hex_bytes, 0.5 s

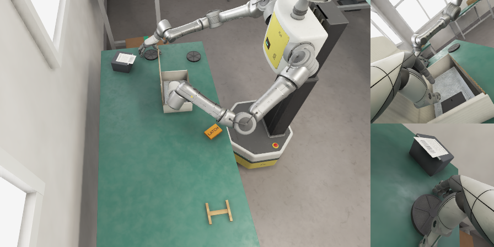R -224 1283 1393, 0 100 0, -99 0 -10, 104, tips 8 -14 130, 25 117 132, 6 119 132, -11 119 128. L -35 1169 959, -4 94 35, 10 35 -93, 13, tips 15 -30 134, 16 -71 135, 7 -47 80, -11 -43 71. Base. Camera 1296, 1 84 54, 100 -1 0

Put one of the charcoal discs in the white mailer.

80080080080080080012E7FD7E57EE7F37AE8097FF77F80280176E808800800800800800800E15800800800800800800800800800800800800800800800
